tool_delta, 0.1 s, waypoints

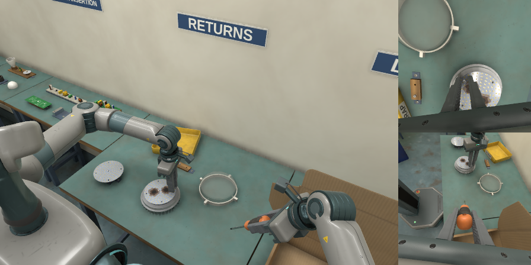R 151 696 461, -39 82 42, 74 0 68, 32. L -115 911 776, 0 100 0, -33 0 -94, 19. Base. Camera 968, -1 63 78, 100 1 0

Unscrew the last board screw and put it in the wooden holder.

R500500500500500499468 L500500499500500575500 B500499500
